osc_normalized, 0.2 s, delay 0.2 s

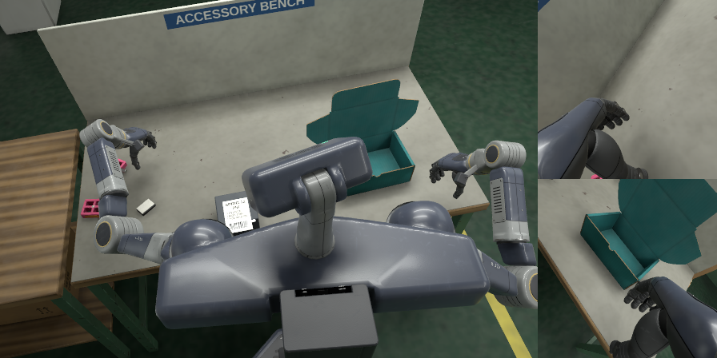R 379 -421 132, -8 -4 -100, 87 49 -9, 60, tips 15 9 125, 21 84 125, 4 84 125, -13 85 122, -28 87 109. L 608 471 118, 0 0 -100, -91 41 0, 78, tips 15 0 124, 21 -93 125, 4 -93 125, -12 -94 121, -28 -95 107. Base. Camera -338 57 1172, 61 2 -79, -6 -100 -6

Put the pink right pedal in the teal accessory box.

[0.000, 0.005, 0.002, 0.000, 0.000, 0.000, -0.24, 0.000, 0.000, 0.000, 0.000, 0.000, 0.000, 0.000, 0.000, 0.000, 0.000, 0.000, 0.000, 0.000, 0.000, 0.000, 0.000, 0.005, -0.002, 0.000, 0.000, 0.000, -0.63, 0.000, 0.000, 0.000, 0.000, 0.000, 0.000, 0.000, 0.000, 0.000, 0.000, 0.000, 0.000, 0.000, 0.000, 0.000, -0.012, 0.331, -0.042]
